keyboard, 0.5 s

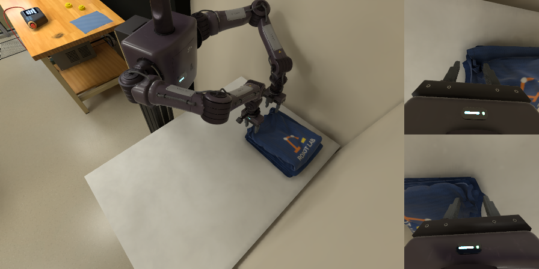R 274 859 593, 18 98 -2, -65 14 74, 55. L 414 859 736, 15 99 -6, 65 -14 -74, 55. Base. Camera 942, 0 84 54, 100 0 0

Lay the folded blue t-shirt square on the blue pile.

R> d1 r41 s7 l1 z2 L> d2 r40 s7
